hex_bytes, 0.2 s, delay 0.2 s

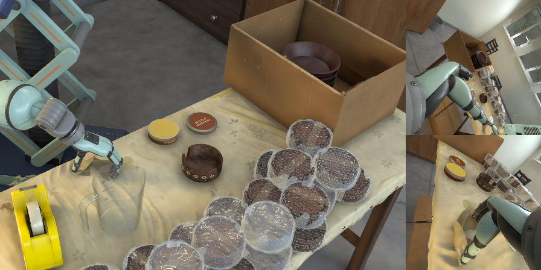R -183 1046 1037, 1 100 0, 100 -1 10, 83, tips 11 -17 121, 20 82 125, 4 81 125, -12 82 122. L -65 697 1682, -2 12 -99, -92 -39 -3, 96, tips 15 12 123, 21 -106 124, 4 -106 125, -13 -107 122. Camera 1061, 6 66 75, 100 -9 0

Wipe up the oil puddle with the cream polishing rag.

8008008008008008001C5800800800800800800800800800800800800800800800800800800000800800800800800800800800800800800800
